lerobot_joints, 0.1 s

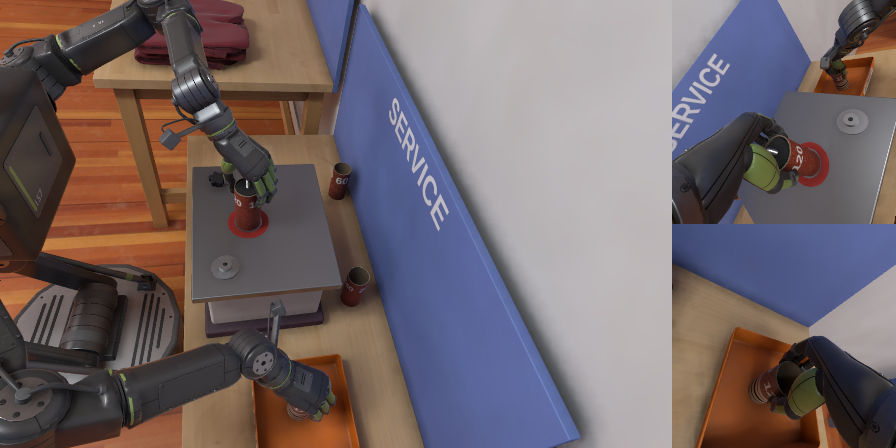R joints 95 54 -113 81 -117 47 -121, 607 -382 96, 0 0 -100, 96 -27 0, 48, tips 15 14 124, 21 76 125, 4 77 125, -12 70 122, -27 72 109. L joints 117 18 -98 97 -94 65 -128, 485 -43 313, 1 3 -100, -86 52 1, 48, tips 14 -17 124, 21 -80 125, 4 -80 126, -13 -73 122, -28 -75 109. Torso joints 277. Base. Camera 506 -619 957, 19 60 -77, 98 -11 16
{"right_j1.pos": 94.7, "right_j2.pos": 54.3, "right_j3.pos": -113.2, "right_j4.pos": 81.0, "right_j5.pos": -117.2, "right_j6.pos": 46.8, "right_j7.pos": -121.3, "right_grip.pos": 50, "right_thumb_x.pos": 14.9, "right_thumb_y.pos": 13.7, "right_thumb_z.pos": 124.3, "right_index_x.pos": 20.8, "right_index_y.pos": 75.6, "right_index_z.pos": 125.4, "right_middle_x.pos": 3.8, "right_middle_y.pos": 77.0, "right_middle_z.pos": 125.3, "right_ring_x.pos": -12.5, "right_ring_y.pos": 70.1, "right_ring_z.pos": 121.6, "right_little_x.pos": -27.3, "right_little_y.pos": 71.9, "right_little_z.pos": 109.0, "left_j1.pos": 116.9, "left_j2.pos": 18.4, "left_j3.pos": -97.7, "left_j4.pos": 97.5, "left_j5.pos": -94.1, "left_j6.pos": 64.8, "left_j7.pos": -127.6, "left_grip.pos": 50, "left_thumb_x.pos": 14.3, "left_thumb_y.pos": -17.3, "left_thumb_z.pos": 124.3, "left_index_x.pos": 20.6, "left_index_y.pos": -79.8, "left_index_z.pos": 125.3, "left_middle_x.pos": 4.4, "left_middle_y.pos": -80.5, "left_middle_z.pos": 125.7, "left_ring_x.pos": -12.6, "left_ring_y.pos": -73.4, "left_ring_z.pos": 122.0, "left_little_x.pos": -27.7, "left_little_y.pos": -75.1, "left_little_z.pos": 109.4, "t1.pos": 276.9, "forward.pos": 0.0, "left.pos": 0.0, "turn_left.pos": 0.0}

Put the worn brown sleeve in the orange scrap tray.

{"right_j1.pos": 94.8, "right_j2.pos": 54.2, "right_j3.pos": -113.2, "right_j4.pos": 81.1, "right_j5.pos": -117.1, "right_j6.pos": 47.0, "right_j7.pos": -121.3, "right_grip.pos": 54, "right_thumb_x.pos": 14.8, "right_thumb_y.pos": 10.6, "right_thumb_z.pos": 124.3, "right_index_x.pos": 20.9, "right_index_y.pos": 78.6, "right_index_z.pos": 125.4, "right_middle_x.pos": 3.8, "right_middle_y.pos": 80.5, "right_middle_z.pos": 125.3, "right_ring_x.pos": -12.5, "right_ring_y.pos": 73.6, "right_ring_z.pos": 121.6, "right_little_x.pos": -27.3, "right_little_y.pos": 75.4, "right_little_z.pos": 109.0, "left_j1.pos": 117.1, "left_j2.pos": 18.4, "left_j3.pos": -97.6, "left_j4.pos": 97.3, "left_j5.pos": -93.9, "left_j6.pos": 65.1, "left_j7.pos": -127.7, "left_grip.pos": 54, "left_thumb_x.pos": 14.3, "left_thumb_y.pos": -14.2, "left_thumb_z.pos": 124.3, "left_index_x.pos": 20.7, "left_index_y.pos": -82.8, "left_index_z.pos": 125.3, "left_middle_x.pos": 4.4, "left_middle_y.pos": -83.5, "left_middle_z.pos": 125.7, "left_ring_x.pos": -12.6, "left_ring_y.pos": -76.9, "left_ring_z.pos": 122.0, "left_little_x.pos": -27.7, "left_little_y.pos": -78.6, "left_little_z.pos": 109.4, "t1.pos": 276.8, "forward.pos": -0.1, "left.pos": 0.1, "turn_left.pos": 0.0}
